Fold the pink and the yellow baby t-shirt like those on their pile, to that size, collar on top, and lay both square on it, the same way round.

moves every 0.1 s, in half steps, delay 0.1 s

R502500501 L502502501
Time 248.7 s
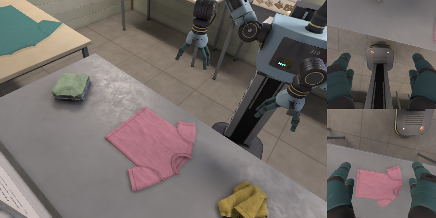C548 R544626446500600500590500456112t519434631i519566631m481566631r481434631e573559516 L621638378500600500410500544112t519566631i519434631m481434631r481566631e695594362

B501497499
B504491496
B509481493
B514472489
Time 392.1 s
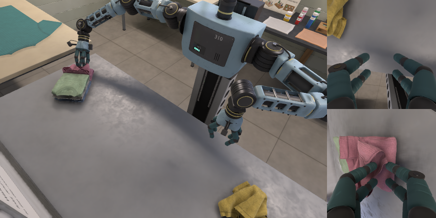C548 R396684498497573432503568573015t519484631i519515631m481516631r481484631e465609541 L571654366500600499413501549044t518530631i519470631m481470631r481531631e647605367

hold
hold
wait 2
R502500504
R502500510501500498500
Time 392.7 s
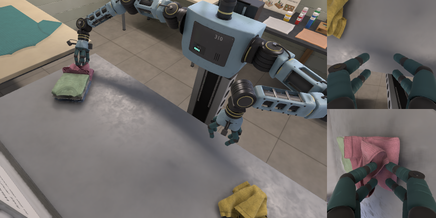C548 R396683498497572431503569572015t519484631i519515631m481516631r481484631e466608541 L571654366500600499413501549044t518530631i519470631m481470631r481531631e647605367

R505500517
R507498523503500500500
R507498529504500501500
R508498532
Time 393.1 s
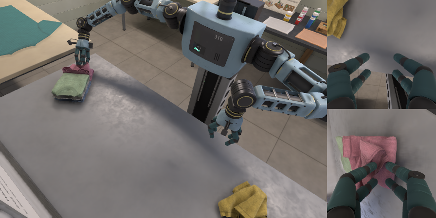C548 R397683500497573431503569573015t519484631i519515631m481516631r481484631e466608542 L571654366500600499413501549044t518530631i519470631m481470631r481531631e647605367

R510498532504500498500
R510498529
R514500524
R516504521
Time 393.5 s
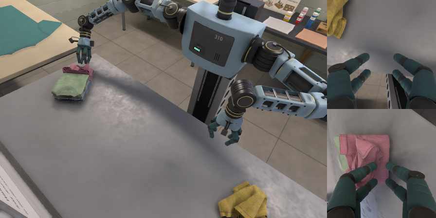C548 R398682505497574433503567574015t519484631i519515631m481516631r481484631e467606543 L571654366500600499413501549044t518530631i519470631m481470631r481531631e647605367

R520508519502500501500
R523512516
R523512513
R522514510500500500500
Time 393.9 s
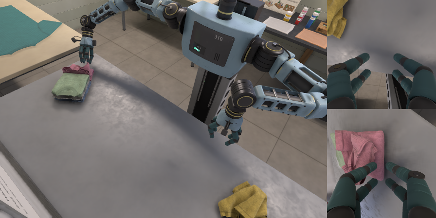C548 R401683508497574433503567574015t519484631i519515631m481516631r481484631e468605545 L571654366500600499413501549044t518530631i519470631m481470631r481531631e647605367

R521514506
R517514504
R514514499
R512514494
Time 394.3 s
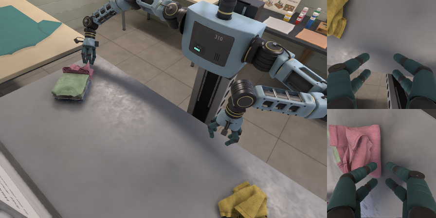C548 R403685509497574433503567574015t519484631i519515631m481516631r481484631e470604547 L571654366500600499413501549044t518530631i519470631m481470631r481531631e647605367

R512514492
R512514489
R510512488
R510508488
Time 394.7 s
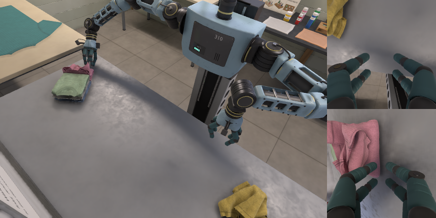C548 R405687507497574433503567574015t519484631i519515631m481516631r481484631e470603547 L571654366500600499413501549044t518530631i519470631m481470631r481531631e647605367

R507506488
R506504487
R504502483
R501500480
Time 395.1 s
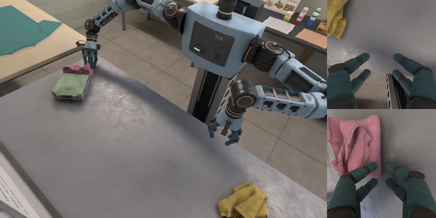C548 R406688505497574433503567574015t519484631i519515631m481516631r481484631e470603547 L571654366500600499413501549044t518530631i519470631m481470631r481531631e647605367

R499500479
R499500479
R499500479
R498500480
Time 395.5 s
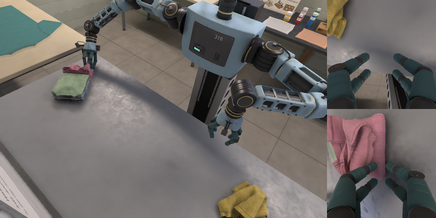C548 R406688502497574433503567574015t519484631i519515631m481516631r481484631e470603547 L571654366500600499413501549044t518530631i519470631m481470631r481531631e647605367

R500498482
R498496483
R498492483497500500500
R500488484
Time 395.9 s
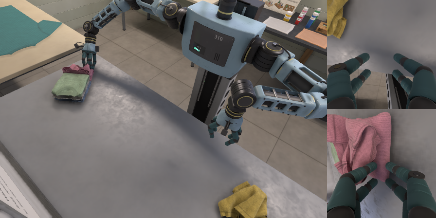C548 R406687499497574433503567574015t519484631i519515631m481516631r481484631e469604546 L571654366500600499413501549044t518530631i519470631m481470631r481531631e647605367

R500486484494500501500
R500486487
R499488489494500501500
R499492492
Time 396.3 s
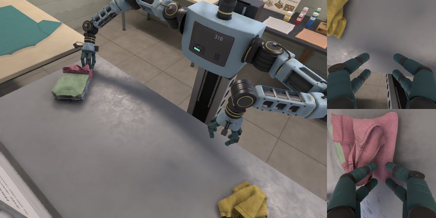C548 R405685497497573432503568573015t519484631i519515631m481516631r481484631e470603546 L571654366500600499413501549044t518530631i519470631m481470631r481531631e647605367

hold
hold
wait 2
Rt500488500i500512500m500512500r500488500
R503500500503500500500t500487500i500514500m500513500r500487500
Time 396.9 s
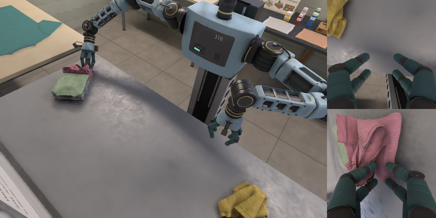C548 R405684496497572431503569572015t519484631i519515631m481516631r481484631e470603546 L571654366500600499413501549044t518530631i519470631m481470631r481531631e647605367

R501498498507500501500t500489500
R501498498511500499500m500506500
R501498498514500499500i500502500
R501498498516500500500
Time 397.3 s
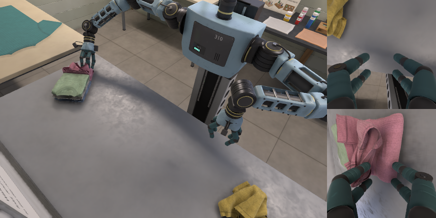C548 R405684496497574433503568574041t519472631i519528631m481528631r481472631e470603547 L571654366500600499413501549044t518530631i519470631m481470631r481531631e647605367

R500498497518500500500
R500498497520500501500
R500496497521500499500
R497496497518500500500
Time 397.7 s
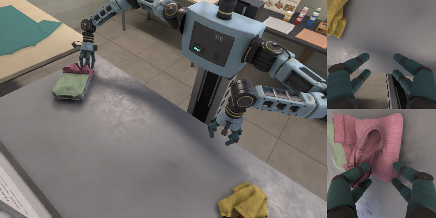C548 R405684495498580439504561579042t519471631i519529631m481529631r481471631e470602547 L571654366500600499413501549044t518530631i519470631m481470631r481531631e647605367

R497498497518500500500
R497498497516500500500
R497500497516500500500
R494500498513500500500
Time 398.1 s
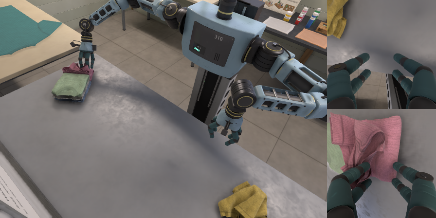C548 R404683495498585447504553585042t519471631i519529631m481529631r481471631e470601547 L571654366500600499413501549044t518530631i519470631m481470631r481531631e647605367

R491502498513500500500
R488502498511500499500
R486504499511500499500
R484504500510500500500
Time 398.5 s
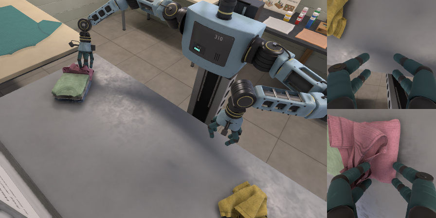C548 R403683495498588453504547588042t519471631i519529631m481529631r481471631e469602545 L571654366500600499413501549044t518530631i519470631m481470631r481531631e647605367

R484504500510500500500
R484504500508500499500
R486504501508502499500
R487504503507500501500
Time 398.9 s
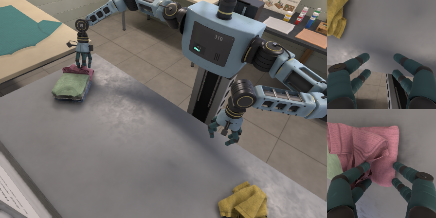C548 R401684495498591458504542591042t519471631i519529631m481529631r481471631e467604543 L571654366500600499413501549044t518530631i519470631m481470631r481531631e647605367

R487504503507500501500
R489502504507500501500
R488504506507500501500
R488504506507500501500
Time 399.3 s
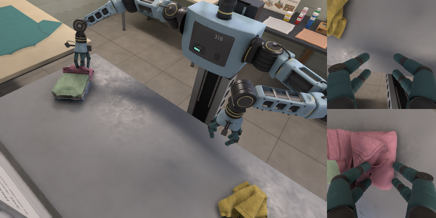C548 R399684495499592462504538592042t519471631i519529631m481529631r481471631e466606542 L571654366500600499413500549044t518530631i519470631m481470631r481531631e647605367

R489504504
R492504504506500499500
R493502502
hold
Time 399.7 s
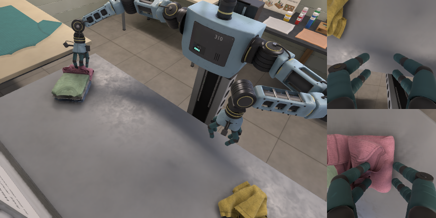C548 R397685496499594465504535593042t519471631i519529631m481529631r481471631e465607540 L571654366500600499413501549044t518530631i519470631m481470631r481531631e647605367

hold
R499502502
hold
hold
hold
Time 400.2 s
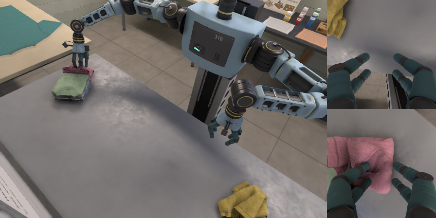C548 R396685496499594466504534594042t519471631i519529631m481529631r481471631e464608539 L571654366500600499413501549044t518530631i519470631m481470631r481531631e647605367

R502500504
R502498510497500500500
R500496518496500502500
R500494526493500502500
R502492532492500501500
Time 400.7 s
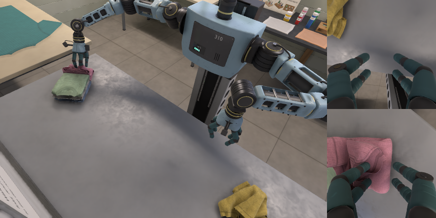C548 R396685497499594465504535593042t519471631i519529631m481529631r481471631e465607540 L571654366500600500413501549044t518530631i519470631m481470631r481531631e647605367

R503492538490500500500
R504492539490502500500
R506492541490502500500
R508494538492500501500
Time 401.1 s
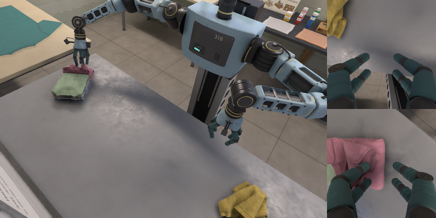C548 R396683503498592460504540592042t519471631i519529631m481529631r481471631e466606542 L571654366500600500413500549044t518530631i519470631m481470631r481531631e647605367

R509496533492500501500
R513498529
R518502522
R523504519497500500500
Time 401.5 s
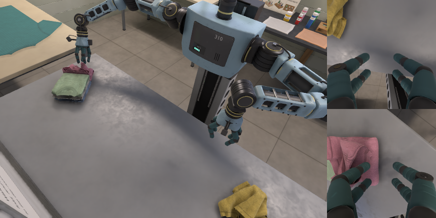C548 R397683508498590456504544590042t519471631i519529631m481529631r481471631e467604544 L571654366500600499413501549044t518530631i519470631m481470631r481531631e647605367

R526508516
R527510514497500500500
R527510511
R524512509
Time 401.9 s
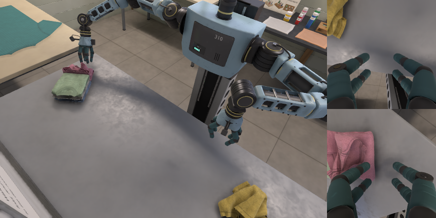C548 R401683510498589455504545589042t519471631i519529631m481529631r481471631e469601546 L571654366500600499413501549044t518530631i519470631m481470631r481531631e647605367

R522512505
R518514500
R514514496
R511514493
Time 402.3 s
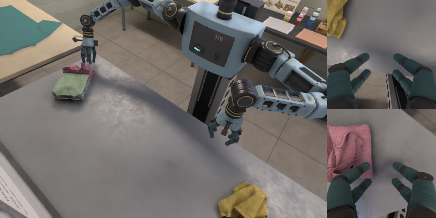C548 R404685511498589455504545589042t519471631i519529631m481529631r481471631e471600548 L571654366500600499413501549044t518530631i519470631m481470631r481531631e647605367

R509514492
R509514492
R509512492
R509508489
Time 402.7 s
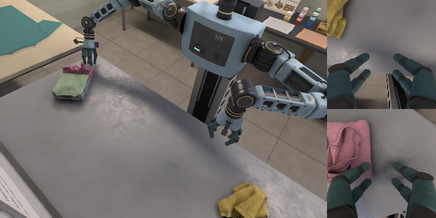C548 R405687509498589455504545589042t519471631i519529631m481529631r481471631e471600548 L571654366500600499413501549044t518530631i519470631m481470631r481531631e647605367

R506504487
R504502485
R501500483
R501500480
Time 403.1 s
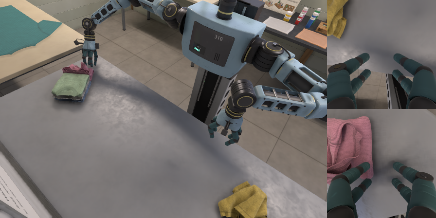C548 R406688508498589455504545589042t519471631i519529631m481529631r481471631e471600548 L571654366500600499413501549044t518530631i519470631m481470631r481531631e647605367

R499500479
R499502479
R498502477
R498500477
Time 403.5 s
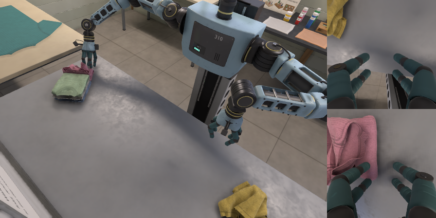C548 R406688504498589455504545589042t519471631i519529631m481529631r481471631e470600547 L571654366500600499413501549044t518530631i519470631m481470631r481531631e647605367

R498500477
R499498479503500500500
R499496479506500499500
R499494479507500501500
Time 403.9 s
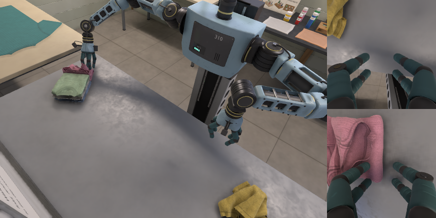C548 R405688501498590456504545589042t519471631i519529631m481529631r481471631e470601546 L571654366500600499413501549044t518530631i519470631m481470631r481531631e647605367

R498494480507500501500
R500496484
R500496487
R501498493503500500500
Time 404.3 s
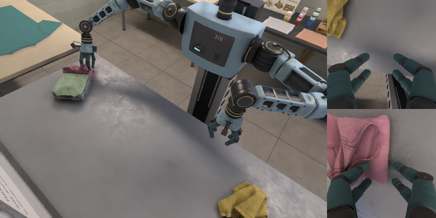C548 R405687498498591459504541591042t519471631i519529631m481529631r481471631e469601546 L571654366500600499413501549044t518530631i519470631m481470631r481531631e647605367

R501500496
hold
hold
hold
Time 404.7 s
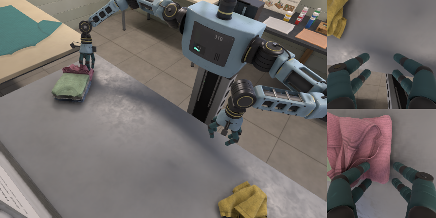C548 R405687497498592460504540591042t519471631i519529631m481529631r481471631e469601545 L571654366500600499413501549044t518530631i519470631m481470631r481531631e647605367

R502502501503500500500
hold
R501504498508500499500
R501506496513500500500
R499508494516500500500
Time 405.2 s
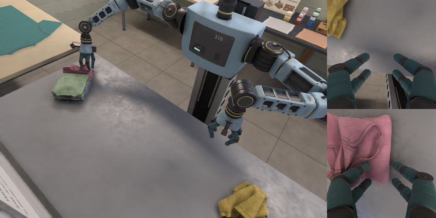C548 R405687497498592462504538592042t519471631i519529631m481529631r481471631e469602545 L571654366500600499413501549044t518530631i519470631m481470631r481531631e647605367

R499508494518500500500
R498506496518500500500
R498506496517500498500
R497504497513500500500
